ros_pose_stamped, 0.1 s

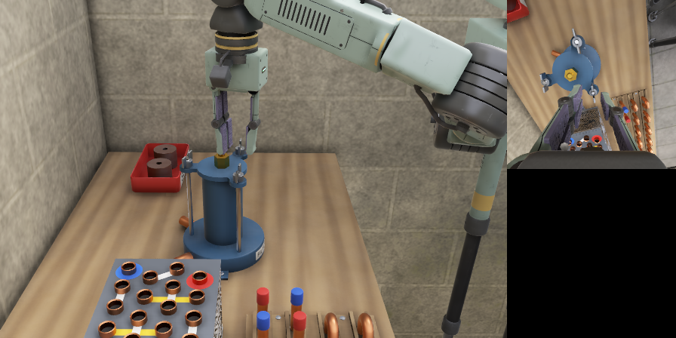R 642 172 234, 0 1 -100, -97 23 0, 31. Base. Camera 563 933 568, 6 -89 -45, -100 -7 0
pose: {position: {x: 0.6423, y: 0.1725, z: 0.2340}, orientation: {x: -0.622, y: 0.783, z: 0.003, w: 0.002}}
gripper: {position: 0.0310}
base: {forward: 0.0000, left: 0.0000, turn_left: 0.000}

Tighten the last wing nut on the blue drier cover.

pose: {position: {x: 0.6429, y: 0.1590, z: 0.2340}, orientation: {x: -0.793, y: 0.610, z: -0.001, w: 0.002}}
base: {forward: -0.0001, left: 0.0001, turn_left: 0.000}
